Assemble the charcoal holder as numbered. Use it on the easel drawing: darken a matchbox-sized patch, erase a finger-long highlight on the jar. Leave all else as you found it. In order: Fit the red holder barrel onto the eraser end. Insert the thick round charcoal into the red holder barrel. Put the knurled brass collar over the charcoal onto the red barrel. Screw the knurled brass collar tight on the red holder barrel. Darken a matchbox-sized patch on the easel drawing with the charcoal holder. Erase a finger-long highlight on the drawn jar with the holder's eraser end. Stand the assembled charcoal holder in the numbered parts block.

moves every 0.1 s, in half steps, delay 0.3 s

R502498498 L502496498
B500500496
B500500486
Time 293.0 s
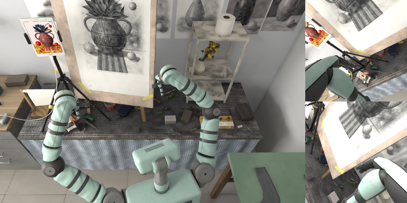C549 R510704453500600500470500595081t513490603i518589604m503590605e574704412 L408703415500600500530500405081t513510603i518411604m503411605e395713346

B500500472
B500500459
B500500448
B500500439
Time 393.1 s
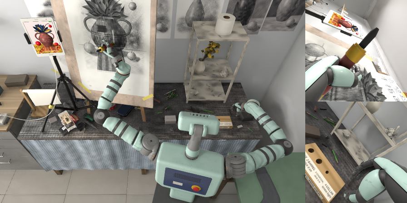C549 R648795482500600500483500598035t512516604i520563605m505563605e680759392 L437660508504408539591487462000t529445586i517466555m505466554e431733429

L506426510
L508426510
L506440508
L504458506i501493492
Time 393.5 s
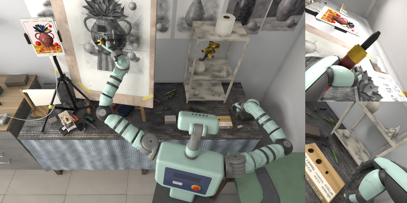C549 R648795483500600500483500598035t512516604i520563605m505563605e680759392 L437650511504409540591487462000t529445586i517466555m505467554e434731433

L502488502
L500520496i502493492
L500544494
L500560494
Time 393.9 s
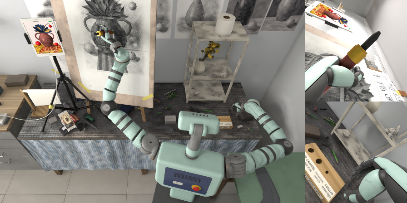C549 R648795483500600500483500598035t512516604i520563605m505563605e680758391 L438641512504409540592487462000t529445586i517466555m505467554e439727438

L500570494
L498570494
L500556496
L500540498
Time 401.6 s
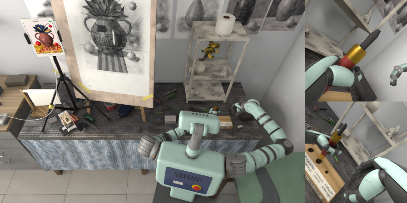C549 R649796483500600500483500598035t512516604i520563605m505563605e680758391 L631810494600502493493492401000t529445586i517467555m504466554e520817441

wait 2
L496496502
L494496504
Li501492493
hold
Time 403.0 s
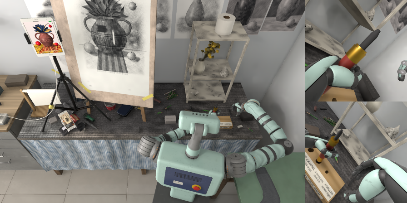C549 R649796483500600500483500598035t512516604i520563605m505563605e680758391 L631815494600502493493492401000t529445586i517467555m505466554e521818439

L496518498e506500496
Le504498498
L498500498
hold
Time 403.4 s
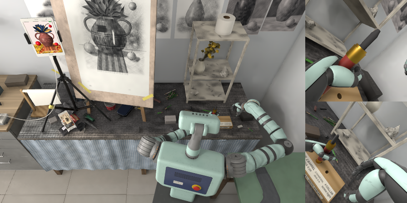C549 R649796483500600500483500598035t512516604i520563605m505563605e680758391 L631819494600502493493492401000t529445586i517467555m505466554e521819438

hold
Lt500500499i500499500m500500499
Lt499505504i500504509m500501503
L496496498500500498500t498519514i500498532m500499520
Lt491544520i501473547m499477543
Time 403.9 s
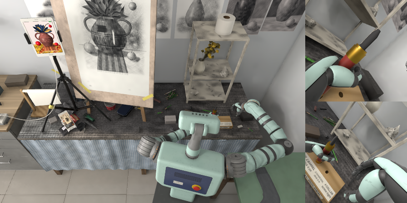C549 R649795483500600500483500598035t512516604i520563605m505563605e680758391 L631820494600502493493492401000t529445586i517467555m505466554e522819438

Lt488549514i503444539m499449545
Lt489539504i501448517
Lt490527496i499469499
Li499489497m500484499
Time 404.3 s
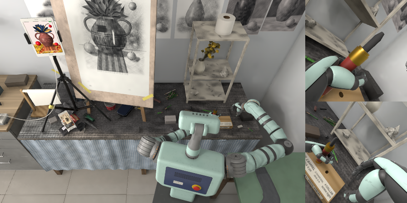C549 R649796483500600500483500598035t512516604i520563605m505563605e680758391 L630820494600501493493492401005t525474605i518455598m504459589e522819437

Lm500490499
hold
hold
L480494502
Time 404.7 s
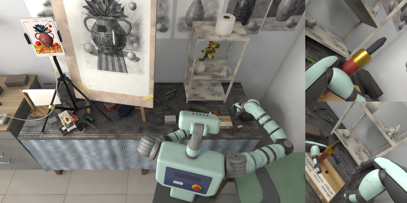C549 R649796483500600500483500598035t512516604i520563605m505563605e680758391 L630820494600501493493492401081t513508604i518414605m503415606e522819437

L458492503
L438492505
L426492504
L422486504e419504522
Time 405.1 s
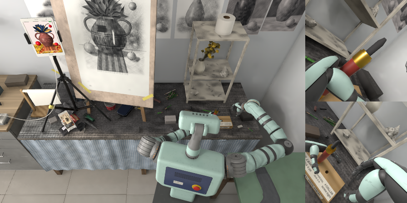C549 R649796483500600500483500598035t512516604i520563605m505563605e680758391 L628820494600501493493492401081t512510603i518414605m503411605e517820439

L420480504e417498524
L420470504e417490524
L424462504e423484522
L442466503e444484517
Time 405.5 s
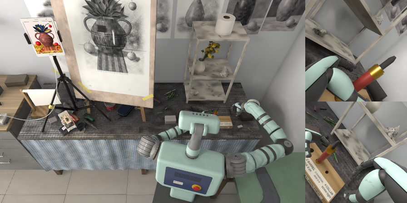C549 R649795483500600500483500598035t512516604i520563605m505563605e680758391 L612818495600501493493492401081t512510603i518414605m503410605e500822443

L462476501e464488511
L480486500e482492508
hold
hold
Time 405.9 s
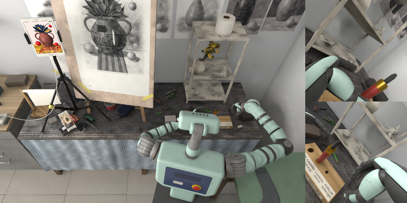C549 R649795483500600500483500598035t512516604i520563605m505563605e680758391 L598812496600502493493492401081t512510603i518413605m503410605e486819446

hold
hold
hold
hold
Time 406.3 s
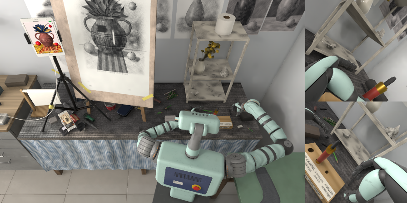C549 R649796483500600500483500598035t512516604i520563605m505563605e680758391 L597811496600501493493492401081t512510603i518413605m503410605e485819446

hold
hold
hold
hold
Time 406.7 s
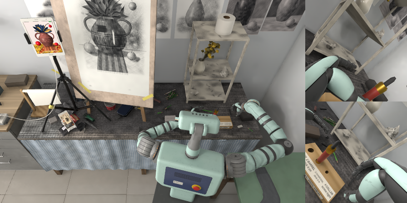C549 R649795483500600500483500598035t512516604i520563605m505563605e680758391 L597811496600501493493492401081t512510603i518413605m503410605e485819446

hold
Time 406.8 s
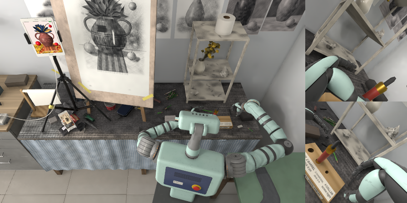C549 R649795483500600500483500598035t512516604i520563605m505563605e680758391 L597811496600501493493492401081t512510603i518413605m503410605e485819446

hold
hold
hold
hold
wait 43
done
